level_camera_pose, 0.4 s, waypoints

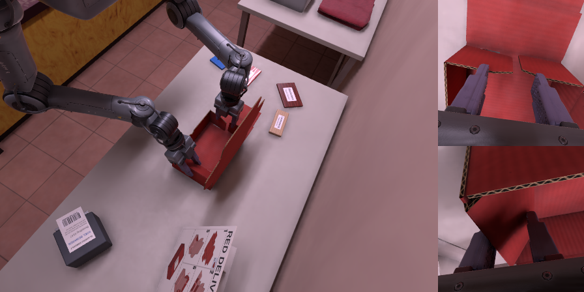R -17 869 391, 43 87 -25, 53 -2 85, 41. L 102 845 586, 1 100 1, 86 -1 -52, 56. Base. Camera 1732, 8 87 48, 100 -9 0
R496717348543587475553498585041 L525711396501600501586499448056 B500500500

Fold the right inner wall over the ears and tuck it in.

R493724345538587468556506583025 L524714397500600500585500448059
